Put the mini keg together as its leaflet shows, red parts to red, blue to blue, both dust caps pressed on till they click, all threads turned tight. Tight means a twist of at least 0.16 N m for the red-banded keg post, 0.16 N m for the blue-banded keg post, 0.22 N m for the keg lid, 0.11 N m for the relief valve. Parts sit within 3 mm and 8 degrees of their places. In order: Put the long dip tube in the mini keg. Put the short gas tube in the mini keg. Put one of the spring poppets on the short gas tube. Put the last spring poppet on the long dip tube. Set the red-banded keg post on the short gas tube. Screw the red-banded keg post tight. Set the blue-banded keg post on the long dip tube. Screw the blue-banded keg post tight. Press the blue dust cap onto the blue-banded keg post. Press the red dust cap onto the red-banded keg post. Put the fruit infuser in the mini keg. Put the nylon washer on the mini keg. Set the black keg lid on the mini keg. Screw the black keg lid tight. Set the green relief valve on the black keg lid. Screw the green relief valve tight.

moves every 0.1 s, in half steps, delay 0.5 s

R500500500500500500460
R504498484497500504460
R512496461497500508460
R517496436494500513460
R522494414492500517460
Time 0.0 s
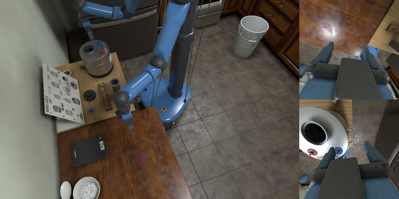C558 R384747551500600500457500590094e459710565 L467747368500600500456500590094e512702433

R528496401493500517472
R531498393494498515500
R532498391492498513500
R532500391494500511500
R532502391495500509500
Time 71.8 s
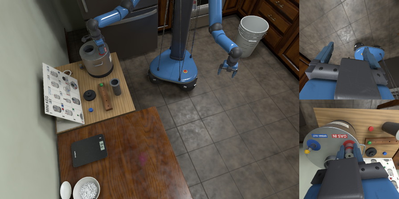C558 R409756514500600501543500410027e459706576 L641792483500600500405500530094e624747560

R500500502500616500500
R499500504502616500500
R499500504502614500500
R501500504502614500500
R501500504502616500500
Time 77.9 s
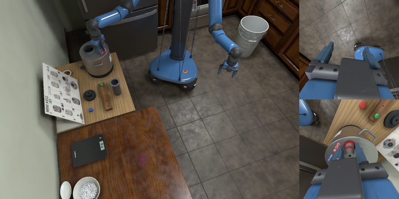C558 R409757514500600500455500411038e458706576 L641792483500600500405500530094e624747560

R502500502500526500500
R502500502500570500500
R502500502500602500500
R502500502500612500500
R502500502500614500500
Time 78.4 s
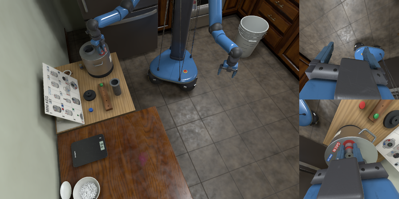C558 R409757514500600500455500411026e459707576 L641792483500600500405500530094e624747560

R502500502500614500500
R502500502500614500500
R502500502500614500500
R502500502500614500500
R502500502500612500500
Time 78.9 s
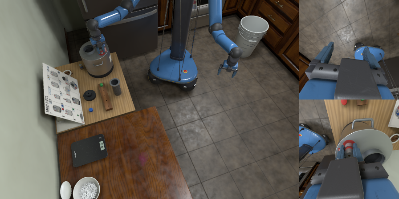C558 R409757514500600500402500478026e459707576 L641792483500600500405500530094e624747560

R502500502500612500500
R502500502500614498500
R502500502500614498500
R502500502500614500500
R502500502500614500500
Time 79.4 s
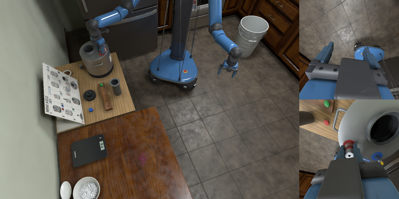C558 R409757514500600500434500575026e459707576 L641792483500600500405500530094e624747560

R502500502500612498500
R502500502500612498500
R502500502500614500500
R502500502500614500500
R502500502500612498500
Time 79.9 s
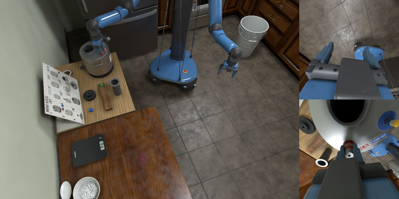C558 R408757514500600500535500594026e459707576 L641792483500600500405500530094e624747560

R502500502500612498500
R502500502500612500500
R502500502500586500500
R502500502500540498500
hold
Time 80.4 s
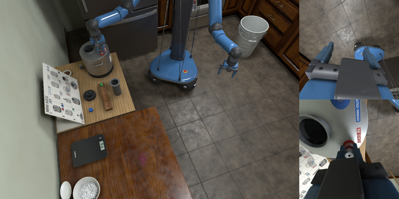C558 R409757514500600500599500514026e459707576 L641792483500600500405500530094e624747560

hold
R502500502500500500512
hold
hold
hold
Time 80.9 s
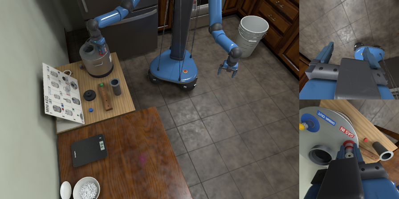C558 R409757514500600500589500455026e459707576 L641792483500600500405500530094e624747560

R500498500500492500500
R500498500500452500500
R500498500500410500500
R500500500500392500500
R500498500500388500500
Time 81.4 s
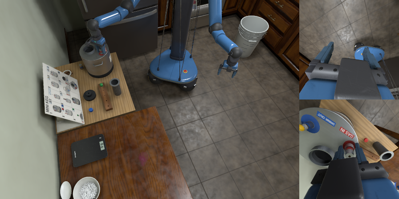C558 R409757514500600500589500455038e459707576 L641792483500600500405500530094e624747560

R500498500500388500500
R500498500500388500500
R500500500500388498500
R500500500500388498500
R500500502500388500500
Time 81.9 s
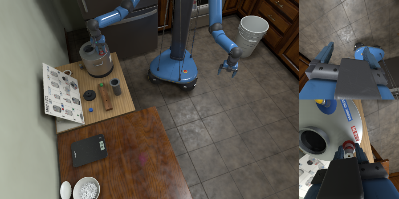C558 R409757514500600500595500531038e459707576 L641792483500600500405500530094e624747560

R500500502500388500500
R500498500500388500500
R500498500498388500500
R502500500500388500500
R500500500500388500500
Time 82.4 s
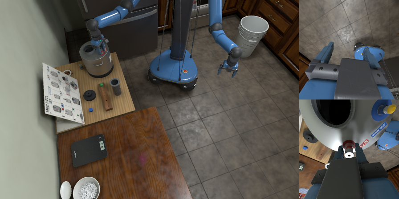C558 R409757514500600500518500598038e458706576 L641792483500600500405500530094e624747560

R500498500500388500500
R500498502500388500500
R500500502500390500500
R500500500500388500500
R500500500500388500500
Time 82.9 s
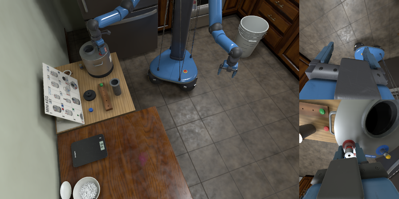C558 R409757514500600500422500563038e459707576 L641792483500600500405500530094e624747560

R500498500500388500500
R500498500500388500500
R500500500500396500462
R502500500500436500500
R502500502500478500500
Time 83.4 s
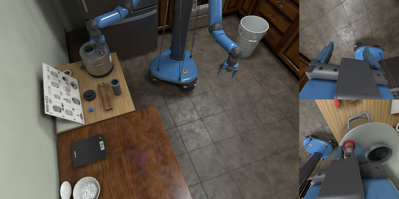C558 R409757514500600500407500462038e459707576 L641792483500600500405500530094e624747560

R500500502
hold
R500498500
R500498502500508500500
R500498502500548500500
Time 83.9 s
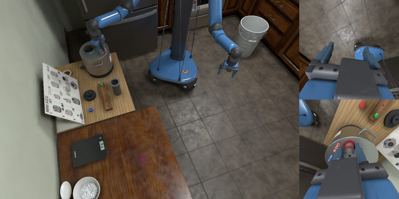C558 R409757514500600500455500411038e459707576 L641792483500600500405500530094e624747560

R500498502500590500500
R500498502500608500500
R500498502500612500500
R500498502500612500500
R502498502500612500500
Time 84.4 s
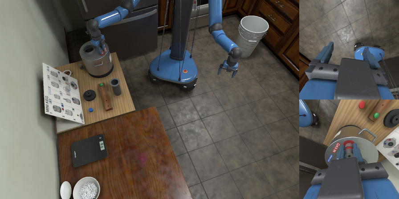C558 R409757514500600500442500419026e459707576 L641792483500600500405500530094e624747560

R502498502500612500500
R502498502500612500500
R502498502500612500500
R502498502500612500500
R502498502500612500500
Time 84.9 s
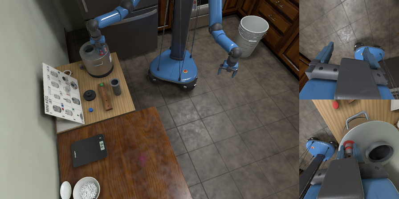C558 R409757514500600500401500511026e459707576 L641792483500600500405500530094e624747560

R502498502500612500500
R502498502500612500500
R502498502500612500500
R502498502500612500500
R502498502500612500500
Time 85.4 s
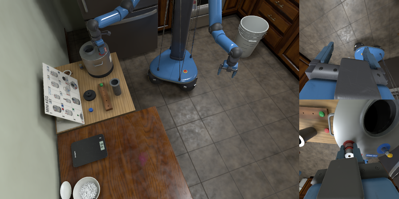C558 R408757514500600500462500592026e459707576 L641792483500600500405500530094e624747560

R502498502500612500500
R502498500500612500500
R502498500500612500500
R502498500500612500500
R502498500500612498500
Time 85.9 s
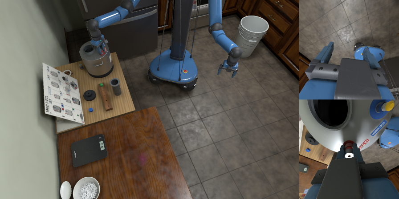C558 R409757514500600500563500578026e459707576 L641792483500600500405500530094e624747560

R500498500500604500500
R500498502500564500500
R500498500500522500500
hold
hold
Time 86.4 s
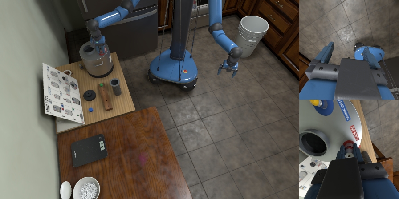C558 R409757514500600500598500482026e459707576 L641792483500600500405500530094e624747560

hold
hold
R500496500
hold
hold
R500496500500500500512
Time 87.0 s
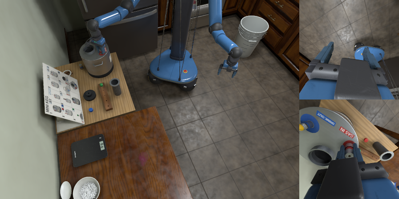C558 R409757514500600500589500455026e459707576 L641792483500600500405500530094e624747560

hold
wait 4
R500500502500476498500
R500500502500430500500
R500500500500400500500
R502500500500390500500
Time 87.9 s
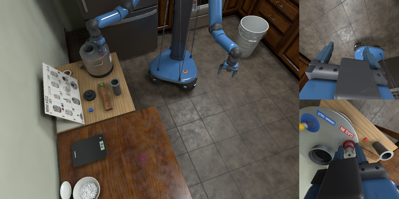C558 R409757514500600500589500455038e459706576 L641792483500600500405500530094e624747560

R502498500500390500500
R502500502500390500500
R500500500500390500500
R500500500500390500500
R500498500500390498500
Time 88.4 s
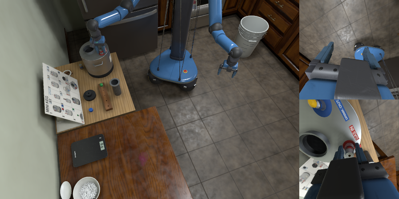C558 R409757514500600500598500520038e458706576 L641792483500600500405500530094e624747560

R500498502500390498500
R500498502498388500500
R500500502500390500500
R500500500500390500500
R500498498500388500500
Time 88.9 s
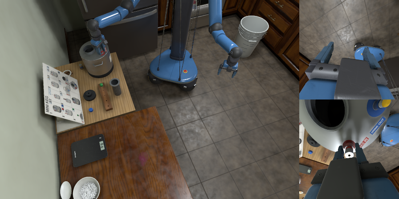C558 R409757514500600500531500595038e459706576 L641792483500600500405500530094e624747560

R500500500500390500500
R500500500500390500500
R500500502500390500500
R500498502500390500500
R502498502500390500500
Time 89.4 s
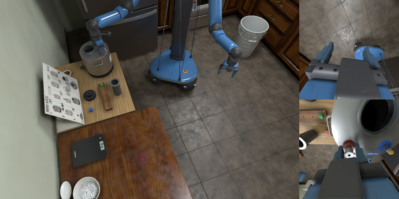C558 R409757514500600500432500573038e458706576 L641792483500600500405500530094e624747560

R500500500500390500500
R500500500500390500500
R500498500500390500500
R500500500500388500500
R500500500500388500500
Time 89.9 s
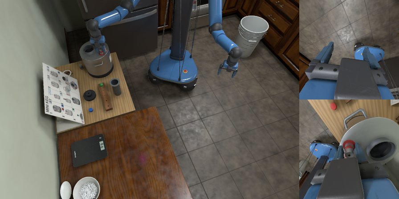C558 R409757514500600500403500477038e459707576 L641792483500600500405500530094e624747560

R500498500500390500500
R500498500500390498500
R500498500498416498500
R500500502498460500500
hold
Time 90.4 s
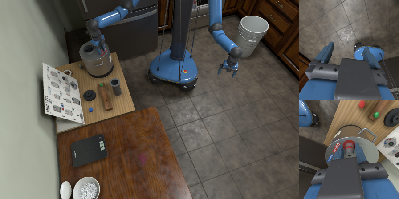C558 R409757514500600500472500404038e459706576 L641792483500600500405500530094e624747560

hold
hold
R502498500500500500462
hold
R500500500
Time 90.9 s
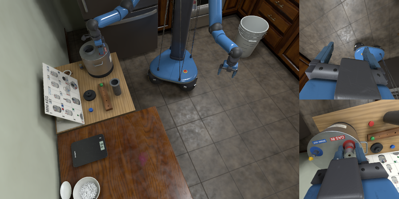C558 R409757514500600500531500405038e458707576 L641792483500600500405500530094e624747560

hold
hold
hold
R500498500500526500500
R500498500500570500500
R500500500500600500500
